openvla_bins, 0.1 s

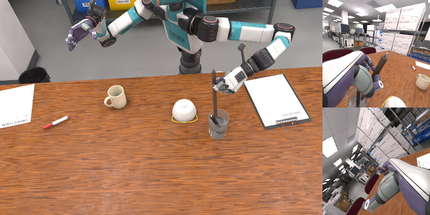R -343 -290 1269, 35 74 -58, -94 31 -17, 93, tips 15 -10 122, 21 103 119, 4 105 123, -13 105 119, -28 101 98. L 211 -89 1207, -70 28 66, 44 -56 70, 0, tips 18 -34 104, 19 -60 104, 7 -32 72, -8 -29 65, -17 -31 57. Camera 1165, -10 -62 -78

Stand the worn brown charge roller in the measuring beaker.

128 128 128 128 128 128 255 128 128 128 128 128 128 128 128 128 128 128 128 128 128 128 129 137 135 128 128 128 0 128 128 128 128 128 128 128 128 128 128 128 128 128 128 128
